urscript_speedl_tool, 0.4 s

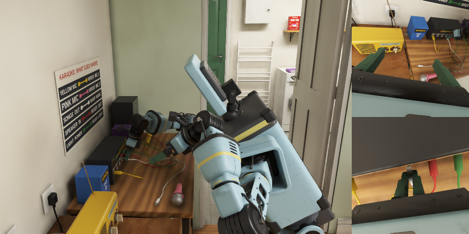R -264 667 1459, -36 93 1, 7 2 100, 11. L -53 415 953, -71 59 39, 42 -9 90, 110. Base. Camera 725, 0 29 96, 100 1 0

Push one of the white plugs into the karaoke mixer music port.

speedl(in_tool([0.027, -0.001, 0.012, 0.00, 0.00, 0.00]), a=5) # right
rq_move(255) # right
speedl(in_tool([0.000, 0.000, 0.000, 0.00, 0.00, 0.00]), a=5) # left
rq_move(0) # left
set_base([-0.002, 0.000, -0.003])
